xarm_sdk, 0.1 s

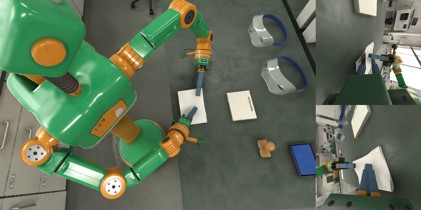R 279 247 866, -15 82 -56, 9 -55 -83, 0. L 247 310 880, 45 -80 -39, 34 -25 91, 17. Camera 407 18 1610, -33 19 -93, 75 64 -13
right.set_servo_cartesian([279.2, 246.6, 866.3, -123.8, 0.4, 10.1])
right.set_gripper_position(0)
left.set_servo_cartesian([246.9, 310.2, 879.9, 113.3, 8.9, 33.2])
left.set_gripper_position(177)

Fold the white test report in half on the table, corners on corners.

right.set_servo_cartesian([279.4, 246.6, 864.0, -124.2, 0.4, 10.1])
right.set_gripper_position(3)
left.set_servo_cartesian([235.6, 326.9, 879.4, 113.3, 8.9, 33.1])
